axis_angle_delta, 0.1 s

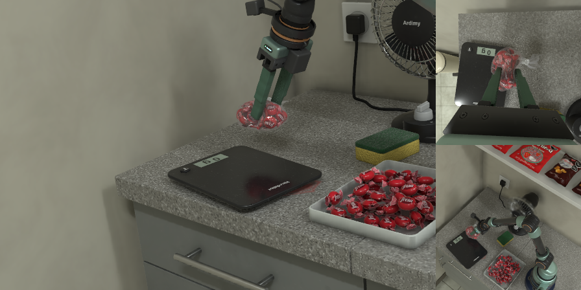R 487 21 99, 44 2 -90, -9 -99 -7, 30. Camera -302 894 466, 68 -65 -34, -71 -69 -11

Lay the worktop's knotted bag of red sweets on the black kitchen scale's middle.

position: -1.4 5.2 -0.6; rotation: 0.03 -0.18 0.98 6.1; gripper: 2.9
